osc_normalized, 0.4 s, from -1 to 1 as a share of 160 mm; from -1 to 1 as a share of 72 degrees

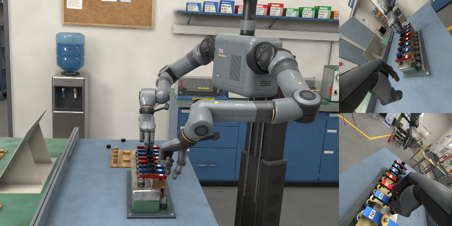R 448 -80 182, -1 -1 -100, 42 91 -1, 17, tips 16 31 123, 25 64 125, 6 64 125, -13 40 63. L 538 300 217, 17 4 -98, -25 97 0, 13, tips 16 -26 123, 25 -67 125, 6 -43 74, -13 -40 67. Base. Camera 1129 1417 719, -44 -87 -23, -89 45 5

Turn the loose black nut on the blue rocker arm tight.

[-0.005, 0.008, -0.001, 0.003, -0.004, -0.587, 0.95, 0.000, 0.000, 0.000, 0.000, 0.000, 0.000, 0.000, 0.000, 0.000, 0.000, 0.000, -0.017, 0.000, 0.000, 0.000, 0.000, 0.000, 0.000, 0.73, 0.000, 0.000, 0.000, 0.000, 0.000, 0.000, 0.000, 0.000, 0.000, 0.000, 0.000, 0.000, 0.000, 0.000, 0.000]
